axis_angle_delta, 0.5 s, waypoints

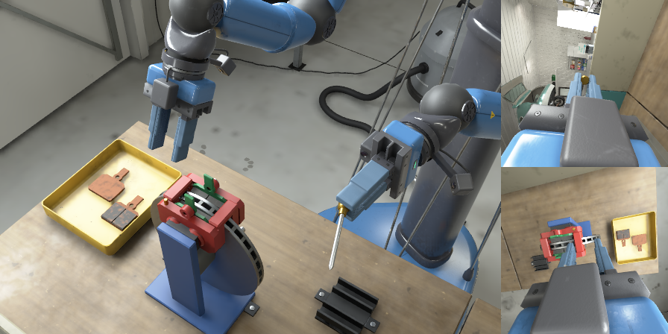R 660 -25 1115, 39 17 -90, 40 -92 0, 37. L 522 244 1170, 97 23 -11, -11 0 -99, 14. Base. Camera 860 551 1727, -35 -57 -74, -85 52 0

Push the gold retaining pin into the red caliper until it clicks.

right position: -0.1 -1.3 0.1; rotation: 0.41 -0.91 0.02 4.2
left position: -1.4 -11.4 -5.2; rotation: -0.07 -0.09 -0.99 7.9; gripper: 0.0
base: 0.0 0.0 0.0
